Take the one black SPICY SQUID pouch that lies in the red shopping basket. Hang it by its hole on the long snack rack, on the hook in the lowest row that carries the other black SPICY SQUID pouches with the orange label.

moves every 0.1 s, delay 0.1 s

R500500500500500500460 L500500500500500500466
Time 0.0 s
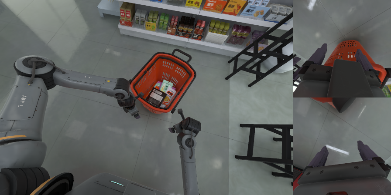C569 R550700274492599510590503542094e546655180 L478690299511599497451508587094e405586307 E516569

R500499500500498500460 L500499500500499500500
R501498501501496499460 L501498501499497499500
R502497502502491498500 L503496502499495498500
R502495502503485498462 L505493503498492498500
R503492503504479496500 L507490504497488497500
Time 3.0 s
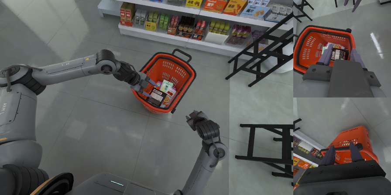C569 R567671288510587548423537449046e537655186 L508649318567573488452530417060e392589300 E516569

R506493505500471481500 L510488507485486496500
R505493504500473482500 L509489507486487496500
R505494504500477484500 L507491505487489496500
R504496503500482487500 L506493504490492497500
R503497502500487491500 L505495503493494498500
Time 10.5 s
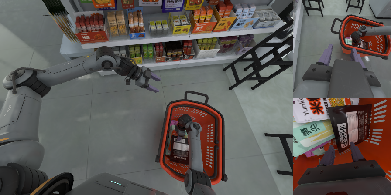C569 R563736257499590455483456412050e556650205 L516637321578562487483500401060e395589298 E516569

R501503500499501500500
R501506501496501500500
R500509501494501500500
R500512501492501500500
R500513499492500500500
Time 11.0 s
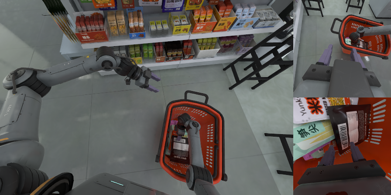C569 R563739257498586449482450415050e558649210 L516637321578562487483500401060e395589298 E516569

R500511496493500500500
R499510493494501501500
R499508492495501501500
R500506494497500500500
R500504497498500500500
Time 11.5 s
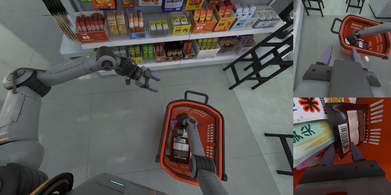C569 R563744255497580440481440422050e561645221 L516637321578562487483500401060e395589298 E516569

R500501499
hold
hold
R500501499500500500496
hold
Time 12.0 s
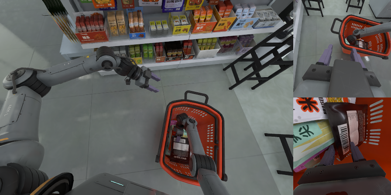C569 R563745254497578438481439423050e562645222 L516637321578562487483500401060e395589298 E516569

R500500501
hold
hold
R500500499500500500496
hold
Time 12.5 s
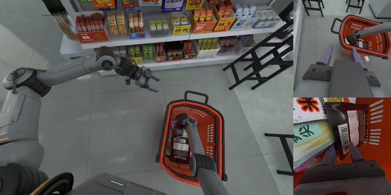C569 R563745254497579438481439423042e562644223 L516637321578562487483500401060e395589298 E516569

R500500500500500500496
hold
R500500501500500500496
R500500500
R500500500500500500496
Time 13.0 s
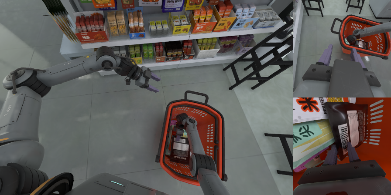C569 R563745254497579438481439423034e562644223 L516637321578562487483500401060e395589298 E516569

hold
R500500499500500500496
hold
R500500500500500500496
hold
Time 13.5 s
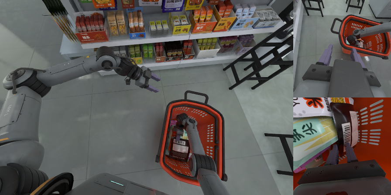C569 R563745254497579438481439423026e562645222 L516637321578562487483500401060e395589298 E516569

R500500500500500500496
hold
R500500500500500500496
hold
R500500500500500500496
